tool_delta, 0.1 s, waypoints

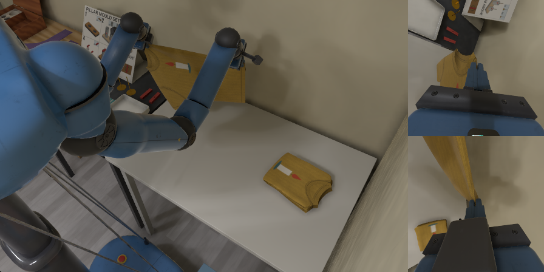R 84 748 1002, 22 80 57, 30 -61 74, 3. L -281 746 1153, -2 77 64, 31 -61 73, 4. Base. Camera 1129, -5 75 66, 100 6 0

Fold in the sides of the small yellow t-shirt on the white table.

R502517514498501497497 L501506507499501499496 B500500500
